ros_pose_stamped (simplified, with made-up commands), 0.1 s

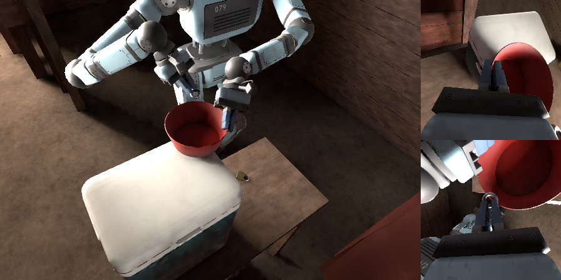R 487 -426 576, 41 38 -83, 21 -92 -32, 7. L 632 -382 516, 60 -58 -55, -54 -80 25, 5. Camera 1025 -732 1089, -51 37 -78, 55 83 4
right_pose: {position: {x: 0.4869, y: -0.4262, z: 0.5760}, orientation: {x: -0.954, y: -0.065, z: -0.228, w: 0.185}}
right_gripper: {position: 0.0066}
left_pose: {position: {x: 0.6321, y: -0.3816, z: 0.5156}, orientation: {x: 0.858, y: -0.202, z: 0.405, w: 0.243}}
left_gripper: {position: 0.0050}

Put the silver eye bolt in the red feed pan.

right_pose: {position: {x: 0.5325, y: -0.4410, z: 0.5643}, orientation: {x: -0.953, y: -0.062, z: -0.227, w: 0.191}}
right_gripper: {position: 0.0002}
left_pose: {position: {x: 0.6323, y: -0.3818, z: 0.5155}, orientation: {x: 0.858, y: -0.202, z: 0.405, w: 0.243}}
left_gripper: {position: 0.0000}
